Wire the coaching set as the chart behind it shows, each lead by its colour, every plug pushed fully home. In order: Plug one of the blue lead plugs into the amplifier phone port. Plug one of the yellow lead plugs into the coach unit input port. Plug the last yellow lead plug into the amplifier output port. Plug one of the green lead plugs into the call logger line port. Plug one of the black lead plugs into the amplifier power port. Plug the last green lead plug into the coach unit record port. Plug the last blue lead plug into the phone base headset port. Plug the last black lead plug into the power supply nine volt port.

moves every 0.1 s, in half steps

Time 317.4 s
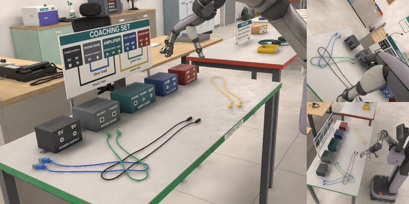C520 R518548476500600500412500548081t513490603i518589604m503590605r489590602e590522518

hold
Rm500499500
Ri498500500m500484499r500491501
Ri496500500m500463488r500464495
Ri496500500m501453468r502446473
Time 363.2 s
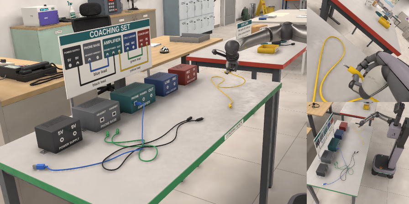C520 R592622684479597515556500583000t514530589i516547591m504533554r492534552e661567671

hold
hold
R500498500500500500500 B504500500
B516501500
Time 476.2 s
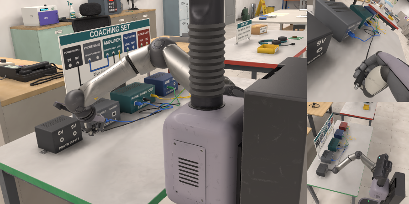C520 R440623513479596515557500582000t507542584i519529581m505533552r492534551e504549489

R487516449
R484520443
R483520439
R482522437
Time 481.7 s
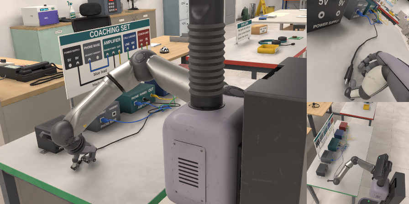C520 R435637489479597515557500582017t514518590i514560591m505536562r492534555e491555481

R506470497500488500500t500502499
R504466499500474500500t501512496i502488495m500500498r500500498
R503468503500458500500t500501500i500498500m500501500r499500500
R501474507500440500500t501511496i502489495m500500499r500500499
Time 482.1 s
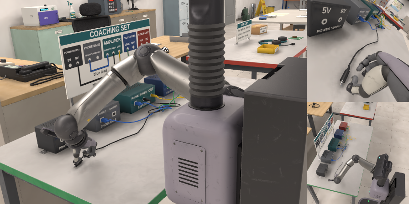C520 R435632489477597512547500588005t515526588i515551589m505537561r492534554e495551483

R500482511500424500500t500495502i499506503m500500501r500500501
R498486513500414500500
R498488513500410500500
R498488513500408500500
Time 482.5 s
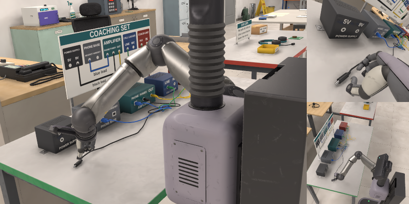C520 R435630491474597501504500600011t515523590i515556592m505537562r492534555e505546488

R498488513500408500500
R498488513500408500500
R497488514500408500500e576504536
R495488513500408500500
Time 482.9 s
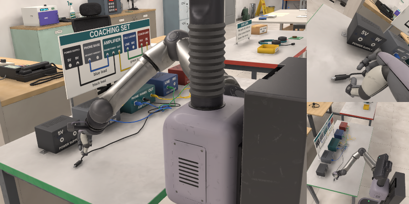C520 R435628493477597488453500588013t515522590i515557592m505537562r492534555e517545495

R495490513500410500500
R497490511500416500500
R496488510501426501500e514486497
R494488508501442504500
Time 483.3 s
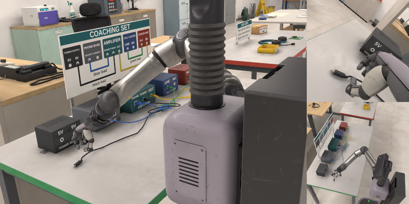C520 R435627495487597478418502557013t515522590i515557592m505537562r492534555e523544496

R496490507501456504500
R498494504500472503500
hold
hold
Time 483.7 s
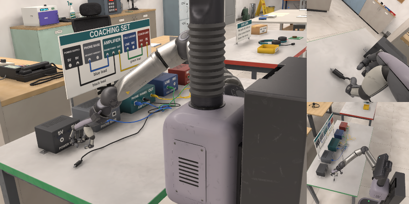C520 R434626496489596476408500540013t515522590i515557592m505537562r492534555e525546498

R500498497
hold
hold
hold
R499504493
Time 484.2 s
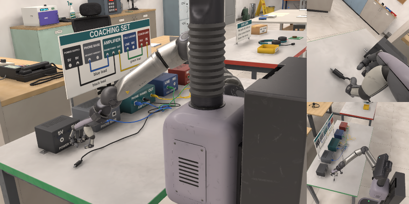C520 R434626496490596476408500539013t515522590i515557592m505537562r492534555e525547498

R497512489
R493526481501500499500
R491536476
R491544473
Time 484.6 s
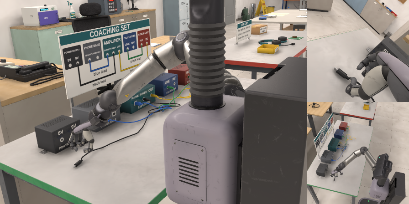C520 R434629494490597476408500539013t515522590i515557592m505537562r492534555e522546497

R491544473e461506488
R495540480e475516497
R496532487e487522504
R499522493e496520507
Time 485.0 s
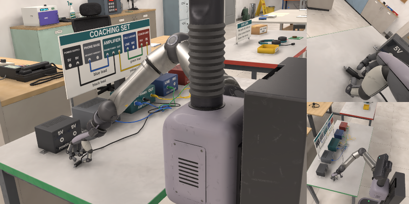C520 R432636490490597476408500539013t515522590i515557592m505537562r492534555e517548496

R500514497
hold
hold
R500502497
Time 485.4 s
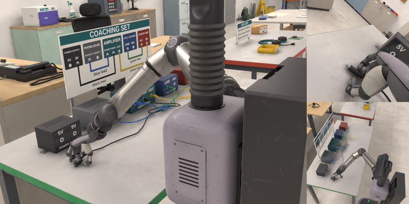C520 R432638490490597476408500539013t515522590i515557592m505537562r492534555e517549496

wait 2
Rt499500500i499500500
Rt500505500i500495500
R500504497
hold
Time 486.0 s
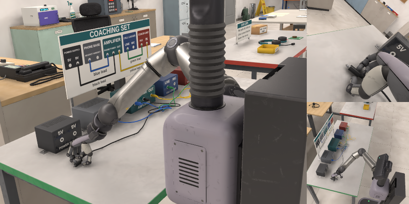C520 R432638490490597476408500539008t515524590i515554591m505537562r492534555e517550496

Ri501495500
hold
Rt500502500i501495500
Ri500496500
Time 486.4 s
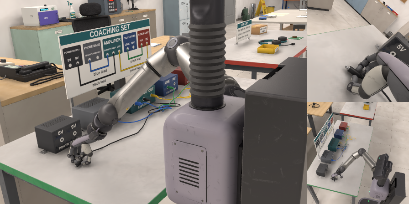C520 R432638490490597476408500539004t515526590i516549591m505537562r492534555e517550496

Rt500498500i499500500
Rt501511495i502489494m500500499r500500499
Rt503523486i505479484m500500497r500500497
Rt505530478i507475476
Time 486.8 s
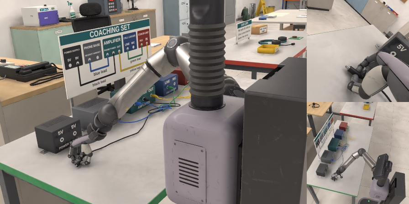C520 R432638490490597476408500539000t515528589i516546590m505537561r492534554e517550496

Rt505528479i507475477m500500497
Ri506475477m499496498r500500498
Rm499497495
hold
